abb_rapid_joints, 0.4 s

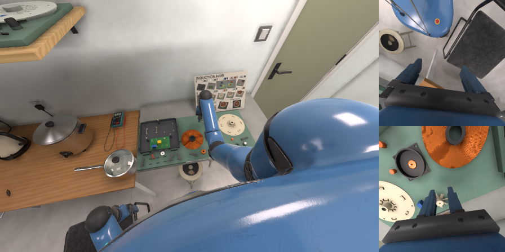R joints 18 23 86 0 -110 17, 547 -364 898, 0 0 -100, 58 82 0, 30. L joints 13 -34 137 0 -103 -2, 221 248 861, 0 0 -100, -20 98 0, 94. Torso joints 705. Base. Camera 94 -33 1620, 51 -26 -82, -45 -89 0
T_ROB_R: MoveAbsJ [17.7,23.5,85.9,0.0,-109.5,17.5], vmax, fine, tool0;
T_ROB_R: g_MoveTo 29.8;
T_ROB_L: MoveAbsJ [13.2,-34.1,137.3,0.1,-103.3,-1.8], vmax, fine, tool0;
T_ROB_L: g_MoveTo 94.0;
Set_torso [705.2];
Set_base [0.0,0.0,0.0];

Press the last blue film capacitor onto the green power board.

T_ROB_R: MoveAbsJ [26.4,29.2,75.7,0.2,-105.1,-7.1], vmax, fine, tool0;
Set_base [0.1,-0.1,0.0];
